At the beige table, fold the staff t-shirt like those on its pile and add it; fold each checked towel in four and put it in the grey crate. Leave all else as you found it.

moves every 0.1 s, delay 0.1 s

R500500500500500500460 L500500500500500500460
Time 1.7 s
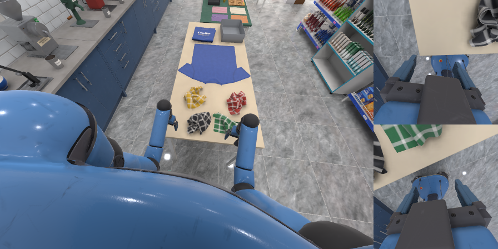C561 R574685324500600500594500466094e560650249 L470693351500600500594500466094e456652275 E520560

R500500499500502500460 L500499499500502500460
R502500497500506500460 L500498497500506500460
R503500495500510500500 L500498494500510500500
R504500494500514500464 L499498491500514500460
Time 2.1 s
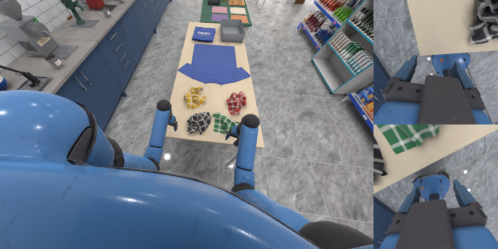C561 R575686323500600500592500460079e560650248 L470693351500600500592500460083e456652274 E520560

R505500493500516500500 L499498490500517500500
R505500492500517500500 L499497490500517500500
R505500492500517500500 L500497490500516500500
R505500493500517500500 L500498490500517500500
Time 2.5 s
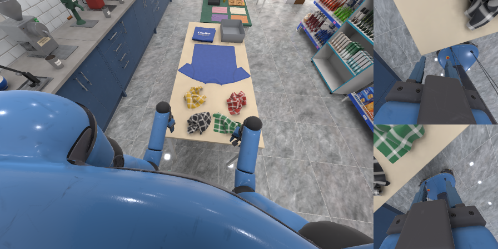C561 R577686320500600500579500439050e560651246 L470692346500600500579500439050e456653271 E520560

R505500493500517500500 L499498490500517500500
R505500492500516500500 L499497491500516500500
R505500492500516500500 L499497491500516500500
R505500493500517500500 L500497490500517500500
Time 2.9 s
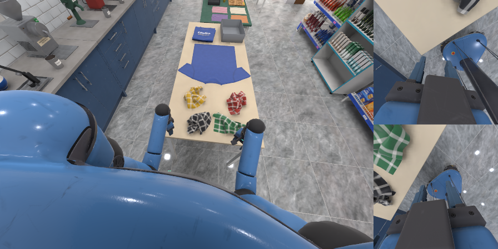C561 R579686316500600500561500421050e560651243 L469691342500600500561500420050e455653267 E520560

R505501493500517500500 L500498490500517500500
R505501493500516500500 L499498490500517500500
R505500493500516500500 L499497491500516500500
R505500493500517500500 L499497491500516500500
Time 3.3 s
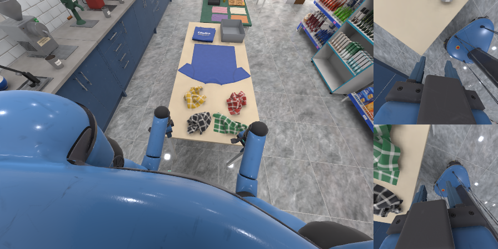C561 R582686313500600500538500408050e560652241 L469690338500600500537500407050e454653263 E520560

R505500493500517500500 L499498490500517500500
R505500492500516500500 L499497490500517500500
R505500492499516500500 L500497490500516500500
R505500493499517500500 L500498491500516500500
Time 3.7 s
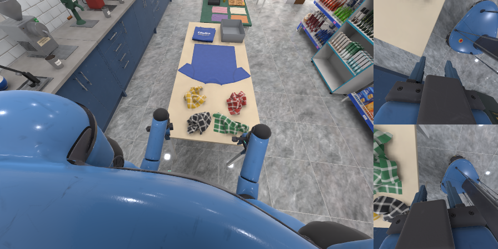C561 R584686310500600500513500401050e560652238 L469688333500600500512500401050e453653259 E520560

R505500493500517500500 L499498491500517500500
R505501493500517499500 L499497491500517500500
R505501493500516499500 L499497490500516500500
R505500493500516500500 L500498490500516500500
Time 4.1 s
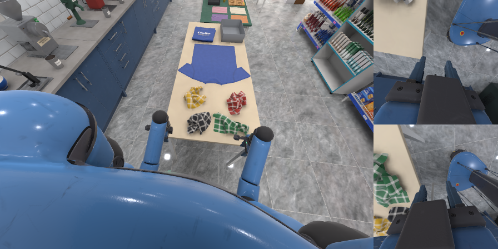C561 R586687307500600500486500401050e560653236 L468687329500600500486500401050e453653255 E520560

R504500493500514500500 L500498492500514501500
R503500495500511500500 L499498494500511501500
R502500498500507500500 L499499496500507500500
R501500499
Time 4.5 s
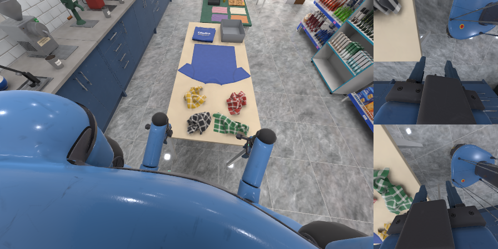C561 R588687305500600500467500406050e559653234 L468687326500600501467500406050e452653252 E520560

L500500500
hold
hold
E490501
E466503
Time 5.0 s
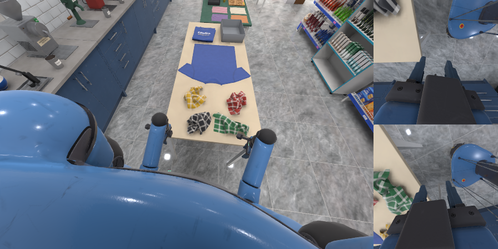C561 R588687304500600500467500406050e559653234 L468687326500600500466500406050e452653251 E520560

E440505
E426506
E435505
hold
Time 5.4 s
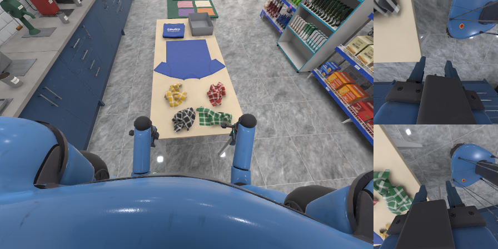C562 R568686324500600500491500400050e557652249 L446686316500600500490500400050e448652239 E506562

hold
hold
hold
hold
hold
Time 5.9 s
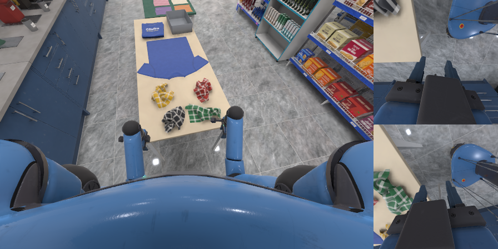C562 R558686330500600500500500400050e555652254 L438686310500600500500500400050e448652234 E500562

hold
B500499500
B500495501
B501489503
B501483505
B501477507
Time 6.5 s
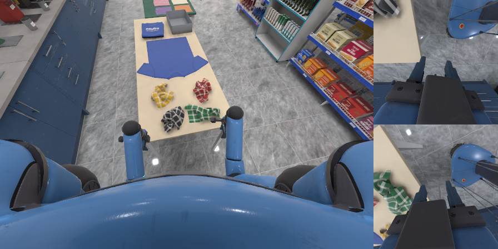C562 R559686330500600500500500400050e555652254 L439686310500600500500500400050e448652235 E500562

B501470509
B502465510
B502460511
B503456513
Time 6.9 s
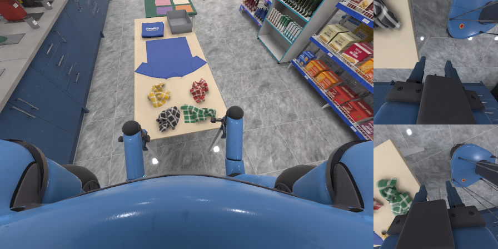C562 R558686330500600500500500400050e553652254 L438686310500600500500500400050e446652235 E500562

B503451515
B503448515
B503445516
B503442517
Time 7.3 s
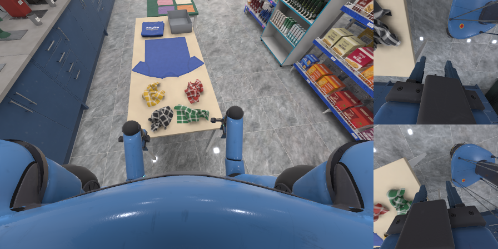C562 R558686330500600500500500400050e552652254 L438686310500600500500500400050e445652234 E500562

B503440517
B504439517
B504439518
B504439518
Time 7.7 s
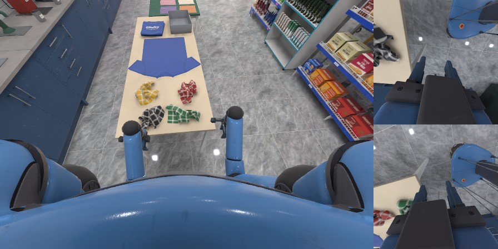C562 R558686330500600500500500400050e552652254 L438686310500600501500501400050e444652235 E500562

B504440518
B503442517
B503444516
B503447515
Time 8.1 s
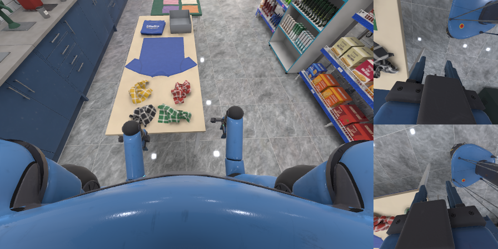C562 R558686330500600500500500400050e551652254 L438686310500600500500500400050e444652234 E500562

B503450515
B502454514
B502459512
B502464510
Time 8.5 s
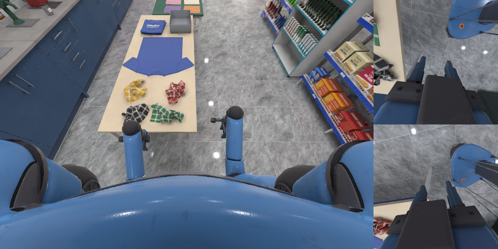C562 R558686330500600500500500400050e552652254 L438686310500600500500500400050e445652234 E500562

B502469509
B501474508
B501480506
B501487504
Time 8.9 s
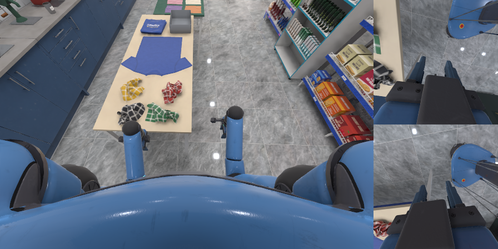C562 R558686330500600500500500400050e553652254 L438686310500600500500500400050e446652234 E500562

B500493502
B500497501
B500496504
B500493509
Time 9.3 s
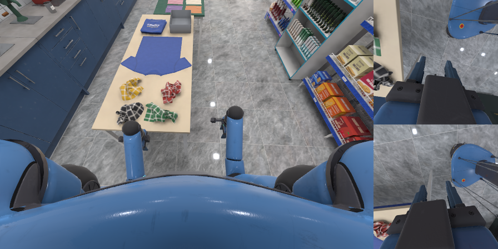C562 R558686330500600500500500400050e555652254 L438686310500600500500500400050e448652234 E500562

B500488515
B500483519
B500478524
B501475529
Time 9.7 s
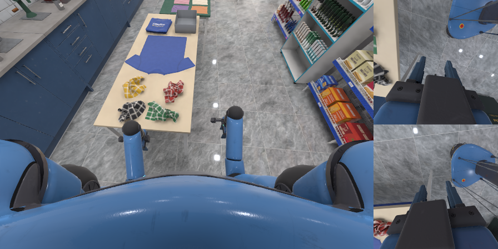C562 R558686330500600500500500400050e554652254 L438686310500600500500500400050e447652235 E500562

B501471533
B501467537
B502464542
B502461546
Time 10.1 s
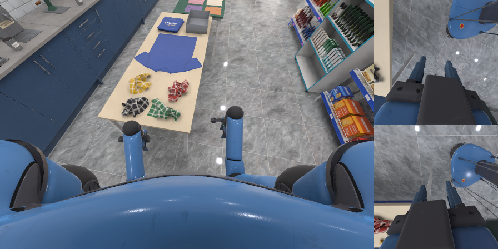C562 R558686330500600500500500400050e554652253 L438686310500600500500500400050e447652235 E500562

B502458549
B502454553
B503451556
B503449559
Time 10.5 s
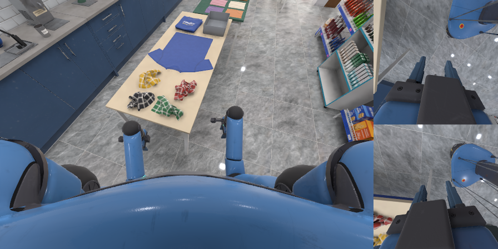C562 R558686330500600500500500400050e553652253 L438686310500600501500501400050e446652236 E500562

B503447562
B503444565
B503443566
B504442567
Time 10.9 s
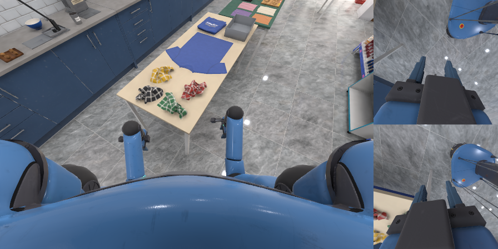C562 R558686330500600500500500400050e553652253 L438686310500600501500501400050e445652236 E500562

B504440569
B504439570
B504439571
B504439572
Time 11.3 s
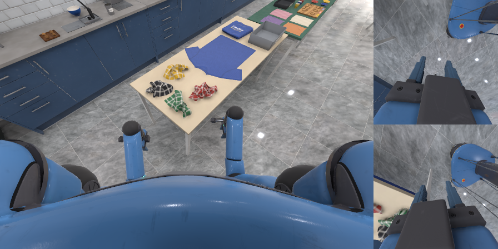C562 R558686330500600500500500400050e552652253 L438686310500600501500501400050e445652236 E500562

B504438572
B504438571
B504439570
B504441569
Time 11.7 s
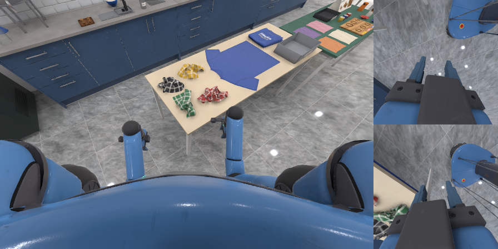C562 R558686330500600500500500400050e552652253 L438686310500600501500501400050e445652236 E500562

B504442568
B504443566
B503444564
B503447562
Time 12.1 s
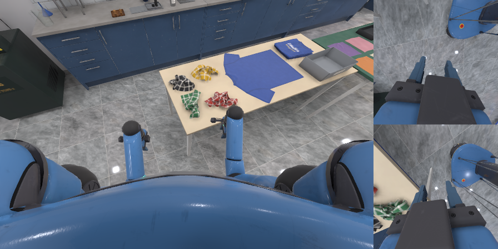C562 R558686330500600500500500400050e552652253 L438686310500600501500501400050e445652236 E500562

B503449559
B502452556
B502454553
B502457550
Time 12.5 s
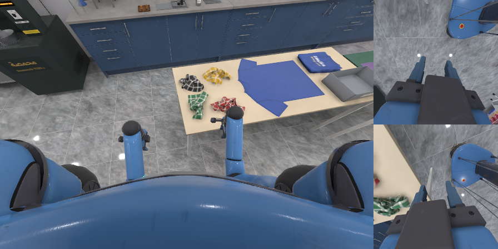C562 R558686330500600500500500400050e552652253 L438686310500600501500501400050e445652236 E500562

B502460546
B501464542
B501467538
B501471533
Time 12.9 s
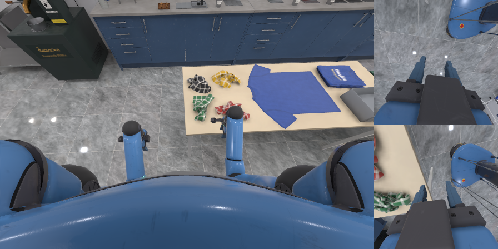C562 R558686330500600500500500400050e553652254 L438686310500600500500500400050e446652235 E500562

B501475529
B500479525
B500483520
B500488514
